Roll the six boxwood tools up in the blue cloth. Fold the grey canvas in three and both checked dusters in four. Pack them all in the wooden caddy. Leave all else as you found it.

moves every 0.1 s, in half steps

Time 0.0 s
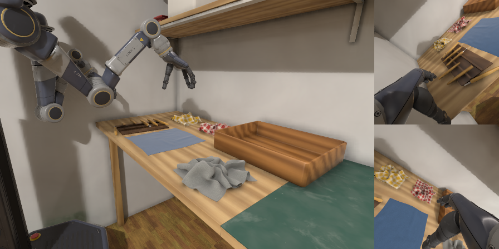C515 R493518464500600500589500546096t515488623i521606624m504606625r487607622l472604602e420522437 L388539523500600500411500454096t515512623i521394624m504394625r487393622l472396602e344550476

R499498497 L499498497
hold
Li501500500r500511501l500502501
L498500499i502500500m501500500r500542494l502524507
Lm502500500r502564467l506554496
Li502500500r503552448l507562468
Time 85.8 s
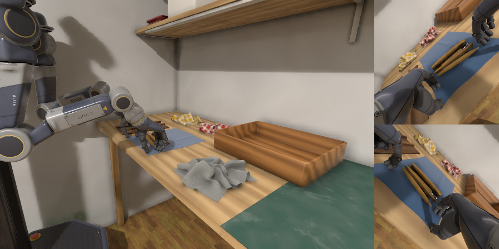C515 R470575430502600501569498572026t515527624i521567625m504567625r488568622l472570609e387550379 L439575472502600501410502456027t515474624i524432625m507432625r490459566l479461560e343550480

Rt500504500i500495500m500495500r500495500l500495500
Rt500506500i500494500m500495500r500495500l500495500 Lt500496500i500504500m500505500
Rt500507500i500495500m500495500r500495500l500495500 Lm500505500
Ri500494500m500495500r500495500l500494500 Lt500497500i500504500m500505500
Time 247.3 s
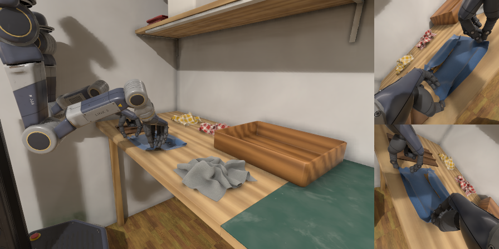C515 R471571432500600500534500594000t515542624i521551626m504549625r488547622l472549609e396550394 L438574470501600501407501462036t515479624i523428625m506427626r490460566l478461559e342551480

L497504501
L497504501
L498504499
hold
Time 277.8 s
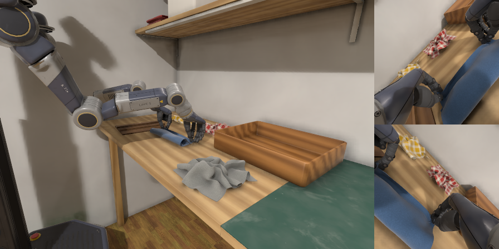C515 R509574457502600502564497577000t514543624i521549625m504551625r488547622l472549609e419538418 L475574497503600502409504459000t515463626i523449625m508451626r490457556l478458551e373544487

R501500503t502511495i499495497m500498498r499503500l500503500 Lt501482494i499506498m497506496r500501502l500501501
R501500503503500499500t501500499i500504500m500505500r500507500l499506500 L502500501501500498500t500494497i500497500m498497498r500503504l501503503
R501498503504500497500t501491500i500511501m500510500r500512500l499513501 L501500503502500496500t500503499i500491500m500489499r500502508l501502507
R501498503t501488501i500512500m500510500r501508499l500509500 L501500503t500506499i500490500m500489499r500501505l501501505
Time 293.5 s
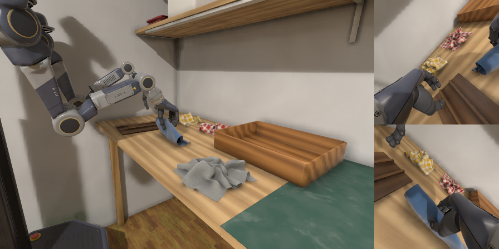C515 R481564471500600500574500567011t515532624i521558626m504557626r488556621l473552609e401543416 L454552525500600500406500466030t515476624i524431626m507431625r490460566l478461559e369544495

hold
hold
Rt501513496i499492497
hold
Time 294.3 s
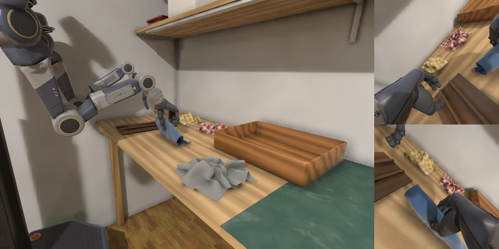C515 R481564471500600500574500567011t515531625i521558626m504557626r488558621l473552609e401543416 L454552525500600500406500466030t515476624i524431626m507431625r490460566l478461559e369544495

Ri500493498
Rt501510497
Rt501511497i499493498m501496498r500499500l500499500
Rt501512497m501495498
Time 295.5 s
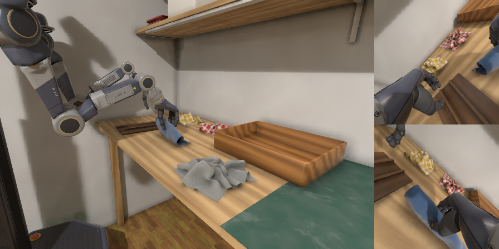C515 R481564471500600500574500567011t515531625i521557626m504556626r488557622l472551609e401543416 L454552525500600500406500466030t515476624i524431626m507431625r490460566l478461559e369544495

Ri500491497m500495498
Ri500491497r500499500
Rt501515496
Rt501516495r500498499
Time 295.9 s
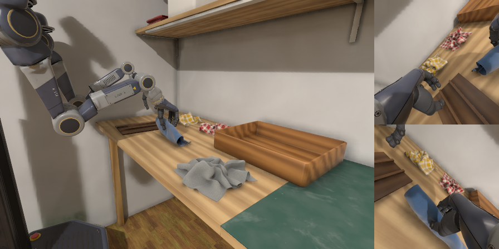C515 R481564471500600500574500567010t515531625i522557626m503556626r488556622l472551609e401543416 L454552525500600500406500466030t515476624i524431626m507431625r490460566l478461559e369544495

Rt501517495i499490496m501494497
Rt501518494i499489496
hold
hold
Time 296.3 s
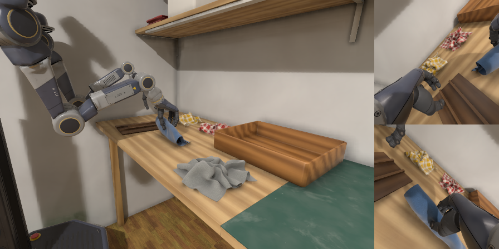C515 R481564471500600500574500567010t515532625i522557626m504556626r488555621l472551609e401543416 L454552525500600500406500466030t515476624i524431626m507431625r490460566l478461559e369544495

hold
hold
hold
hold
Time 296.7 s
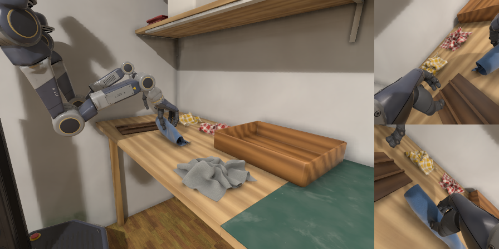C515 R481564471500600500574500567010t515532625i522557626m504556626r488555621l472551609e401543416 L454552525500600500406500466030t515476624i524431626m507431625r490460566l478461559e369544495

hold
hold
hold
hold
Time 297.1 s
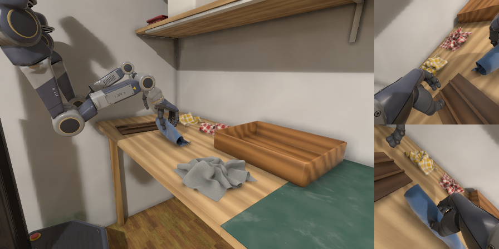C515 R481564471500600500574500567010t515532625i522557626m504556626r488555621l472551609e401543416 L454552525500600500406500466030t515476624i524431626m507431625r490460566l478461559e369544495

hold
hold
hold
hold
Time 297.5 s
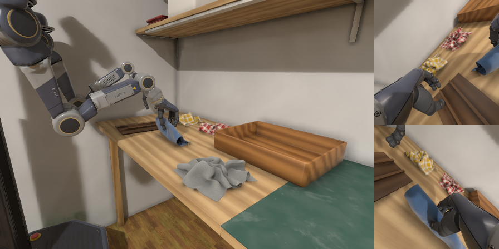C515 R481564471500600500574500567010t515532625i522557626m504556626r488555621l472551609e401543416 L454552525500600500406500466030t515476624i524431626m507431625r490460566l478461559e369544495

hold
hold
hold
hold
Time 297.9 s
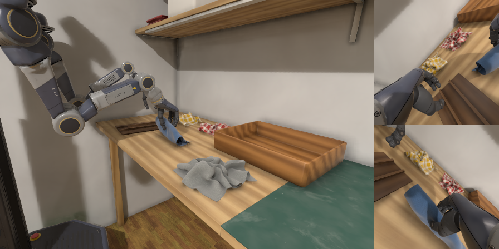C515 R481564471500600500574500567010t515532625i522557626m504556626r488555621l472551609e401543416 L454552525500600500406500466030t515476624i524431626m507431625r490460566l478461559e369544495

hold
hold
hold
hold
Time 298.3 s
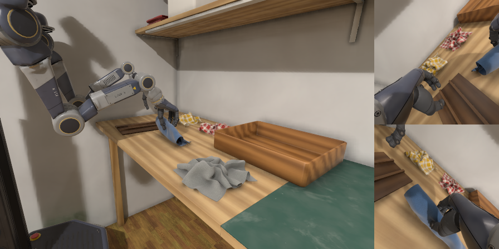C515 R481564471500600500574500567010t515532625i522557626m504556626r488555621l472551609e401543416 L454552525500600500406500466030t515476624i524431626m507431625r490460566l478461559e369544495

hold
hold
hold
hold
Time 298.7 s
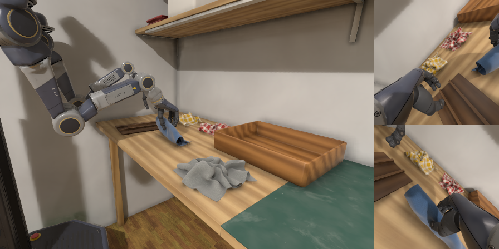C515 R481564471500600500574500567010t515532625i522557626m504556626r488555621l472551609e401543416 L454552525500600500406500466030t515476624i524431626m507431625r490460566l478461559e369544495

hold
hold
hold
hold
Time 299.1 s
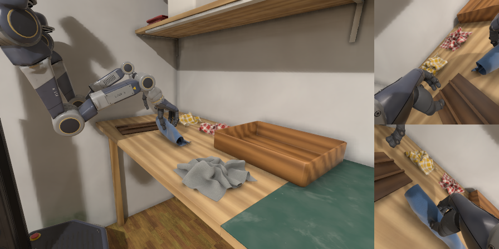C515 R481564471500600500574500567010t515532625i522557626m504556626r488555621l472551609e401543416 L454552525500600500406500466030t515476624i524431626m507431625r490460566l478461559e369544495

hold
hold
hold
hold
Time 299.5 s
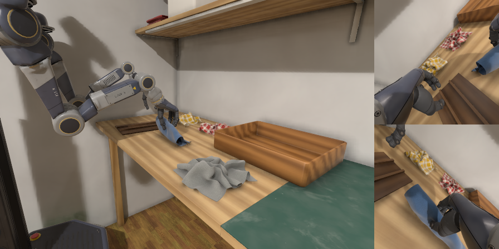C515 R481564471500600500574500567010t515532625i522557626m504556626r488555621l472551609e401543416 L454552525500600500406500466030t515476624i524431626m507431625r490460566l478461559e369544495

hold
hold
hold
hold
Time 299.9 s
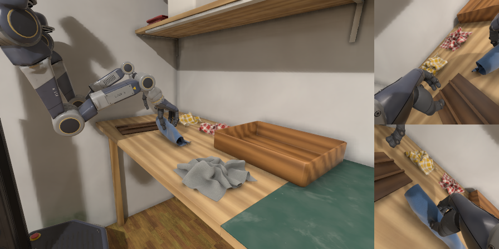C515 R481564471500600500574500567010t515532625i522557626m504556626r488555621l472551609e401543416 L454552525500600500406500466030t515476624i524431626m507431625r490460566l478461559e369544495

hold
hold
hold
hold
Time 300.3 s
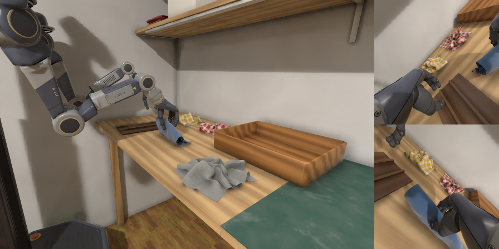C515 R481564471500600500574500567010t515532625i522557626m504556626r488555621l472551609e401543416 L454552525500600500406500466030t515476624i524431626m507431625r490460566l478461559e369544495

hold
hold
hold
hold
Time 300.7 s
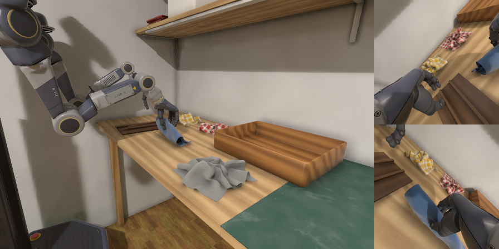C515 R481564471500600500574500567010t515532625i522557626m504556626r488555621l472551609e401543416 L454552525500600500406500466030t515476624i524431626m507431625r490460566l478461559e369544495

hold
hold
hold
hold
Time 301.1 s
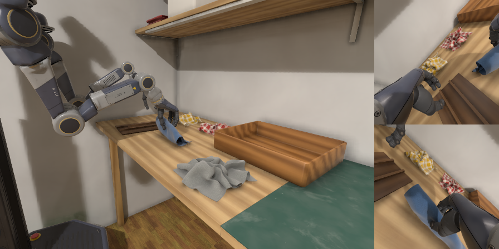C515 R481564471500600500574500567010t515532625i522557626m504556626r488555621l472551609e401543416 L454552525500600500406500466030t515476624i524431626m507431625r490460566l478461559e369544495

hold
hold
hold
hold
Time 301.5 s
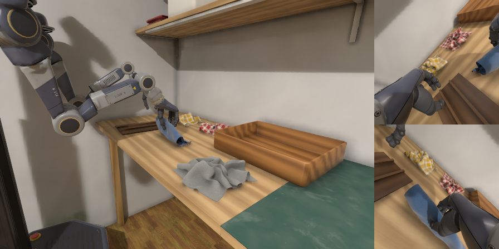C515 R481564471500600500574500567010t515532625i522557626m504556626r488555621l472551609e401543416 L454552525500600500406500466030t515476624i524431626m507431625r490460566l478461559e369544495

hold
hold
hold
hold
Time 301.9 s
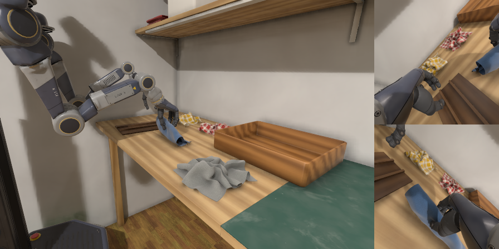C515 R481564471500600500574500567010t515532625i522557626m504556626r488555621l472551609e401543416 L454552525500600500406500466030t515476624i524431626m507431625r490460566l478461559e369544495

hold
hold
hold
hold
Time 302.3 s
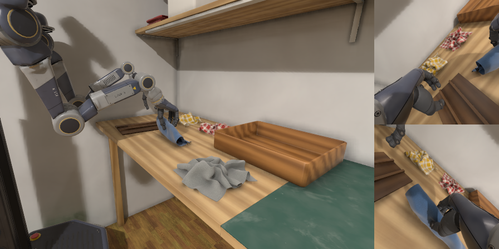C515 R481564471500600500574500567010t515532625i522557626m504556626r488555621l472551609e401543416 L454552525500600500406500466030t515476624i524431626m507431625r490460566l478461559e369544495

hold
hold
hold
hold
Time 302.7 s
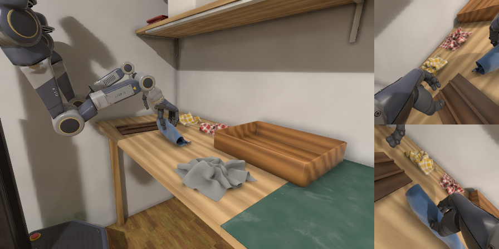C515 R481564471500600500574500567010t515532625i522557626m504556626r488555621l472551609e401543416 L454552525500600500406500466030t515476624i524431626m507431625r490460566l478461559e369544495

R501494498t501519494i498488496m500493497
R503490499t501520494
R502488501t502521493
R502488501
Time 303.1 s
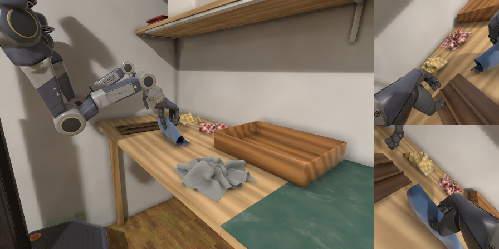C515 R481563471500600500574500567010t515532625i521557627m504556626r488555621l472551609e402543417 L454552525500600500406500466030t515476624i524431626m507431625r490460566l478461559e369544495

R504486502500498500500i500487495l500499500
R505486503
R507488503
R507492503500498500500
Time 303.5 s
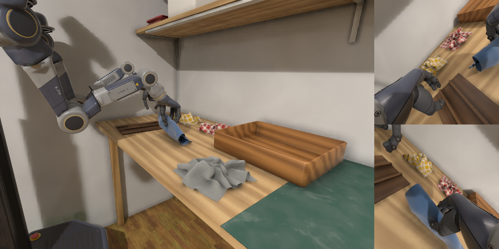C515 R483560472500600500573500568009t516532625i522557626m504555626r488555621l472551609e404542419 L454552525500600500406500466030t515476624i524431626m507431625r490460566l478461559e369544495

R513494506
R517494511500498500500
R524496514499498502500
R530498517497498501500
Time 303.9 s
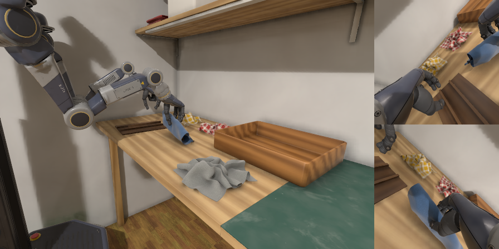C515 R488560475499600499572501569009t516532625i522557626m504555626r488555621l472550609e407539422 L454552525501600500406500466030t515476624i524431626m507431625r490460566l478461559e369544495

R532496516497498501500
R531496515499496502500
R525496512
R518496509
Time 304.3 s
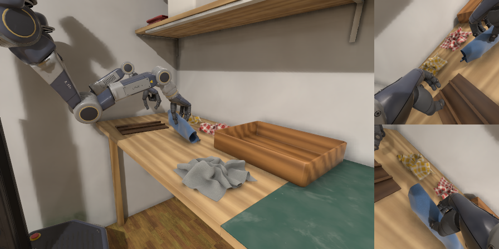C515 R494560478498600498571503571009t516532625i522557626m504555626r488555621l472550609e413535427 L454552525500600500406500466030t515476624i524431626m507431625r490460566l478461559e369544495

R509496504500500500500
hold
R498498499
R498498499
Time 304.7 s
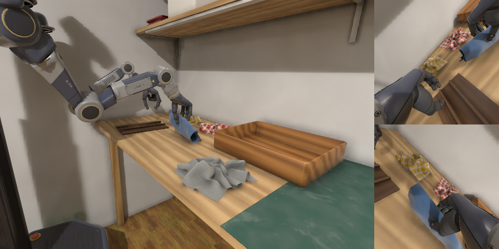C515 R495559479498600498571503571009t516532625i522557626m504555626r488555621l472550609e414534428 L454552525500600500406500466030t515476624i524431626m507431625r490460566l478461559e369544495

hold
hold
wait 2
R502502501498498499500
R506506505496498498500
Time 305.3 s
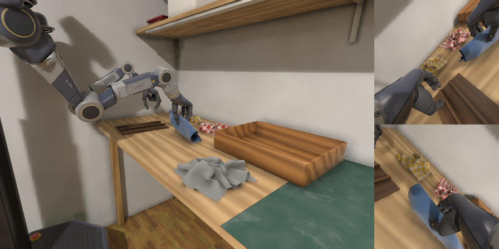C515 R496560479498600497570503571009t516532625i522557626m504555626r488555621l472550609e414534428 L454552525500600500406500466030t515476624i524431626m507431625r490460566l478461559e369544495

R510510507496496498500
R509512509496496498500
R511512510497496496500
R511510510497496496500
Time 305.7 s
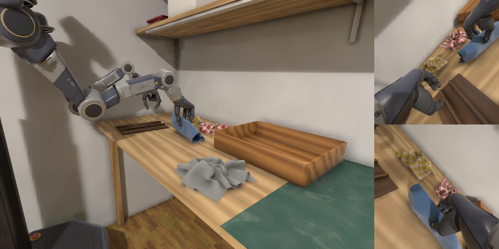C515 R498563481500600494568504573009t516532625i522557626m504555626r488555621l472550609e416532429 L454552525500600500406500466030t515476624i524431626m507431625r490460566l478461559e369544495

R512510508496496498500
R511510510
R511508510498498499500
R512506508497498501500
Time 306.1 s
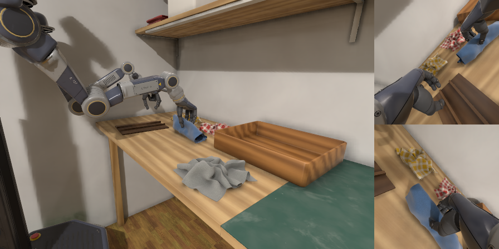C515 R501565484500600492566506574009t516532625i522557626m504555626r488555621l472550609e419530430 L454552525501600500406500466030t515476624i524431626m507431625r490460566l478461559e369544495

R512506508498498504500
R511506510497498505500
R511504510497498505500
R509502509497500505500
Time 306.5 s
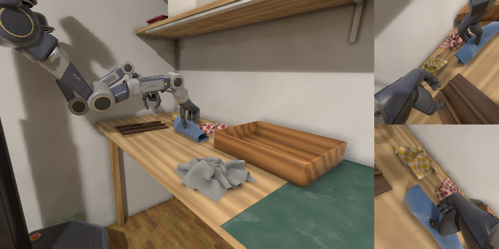C515 R504567486496599490565510575007t516534624i522557626m504554625r488555621l472550609e424526432 L454552525500600500406500466030t515476624i524431626m507431625r490460566l478461559e369544495

R509504509496500505500
R510504507496500505500
R510506507498500504500
R510508507498500504500
